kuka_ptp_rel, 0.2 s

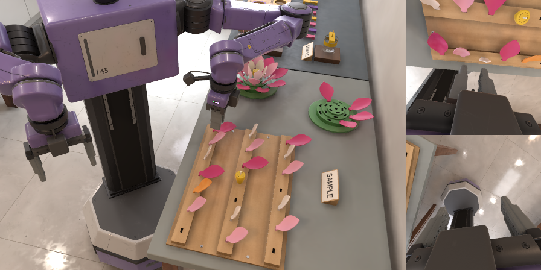R joints 152 47 40 119 -28 -91 76, 422 -211 234, 0 0 -100, 0 -100 0, 94. L joints 81 67 104 137 -46 -116 154, 341 191 141, -5 -5 -100, 72 -70 0, 23. Torso joints 699. Base. Camera 1011 -175 840, -64 31 -70, 42 91 1

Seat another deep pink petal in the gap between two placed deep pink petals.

R: PTP_REL {A1 -0.62, A2 -0.29, A3 0.05, A4 -0.67, A5 -0.04, A6 0.10, A7 -0.40}
L: PTP_REL {A1 -0.06, A2 -0.28, A3 -0.09, A4 -0.74, A5 0.03, A6 -0.14, A7 -0.38}
SET_base({forward -46.2, left -1.3, turn_left 3.38})
